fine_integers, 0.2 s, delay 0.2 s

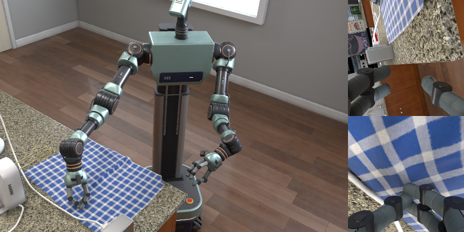R 717 -510 936, 43 7 -90, -35 93 -10, 0, tips 0 -1 146, 12 5 146, -12 4 148. L 690 -42 1000, 43 -81 -40, -4 42 -91, 36, tips 0 27 145, 12 -26 147, -12 -26 147. Camera 1742 -362 2061, -81 17 -56, 17 98 6
71724,-51022,93621,-5089,26399,-205,0,0,-149,14575,1152,492,14571,-1152,357,14796,68963,-4166,99961,-3848,23340,-14711,3613,0,2719,14537,1152,-2615,14703,-1151,-2592,14670

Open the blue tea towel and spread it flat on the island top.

71953,-51383,93051,-5092,26287,-365,0,0,788,14135,1151,-220,14353,-1151,-677,14322,69063,-4262,99866,-3851,23363,-14698,3597,0,2786,14613,1152,-2626,14697,-1152,-2603,14664
